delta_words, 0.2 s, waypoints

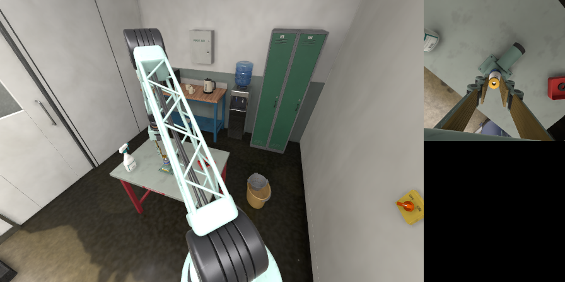R -357 815 876, 0 100 -1, 97 0 26, 29. Camera 981, 0 62 79, 100 0 0

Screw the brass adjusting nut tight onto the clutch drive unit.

R right 2 down 5 away 3 ccw 2 close 10
